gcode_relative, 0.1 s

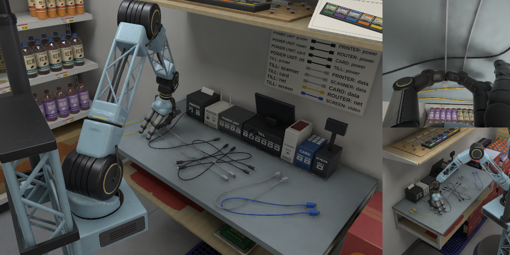R 541 496 28, -3 17 -99, -97 -23 -1, 0, tips 0 -14 157, 30 112 167, 0 8 160, -30 108 170. Base. Camera -126 -818 851, 47 73 -49, 85 -53 2

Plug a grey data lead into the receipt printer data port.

G91 G1 X0.1 Y0.2 Z5.2
M100 (index) 0.0 -2.4 1.7
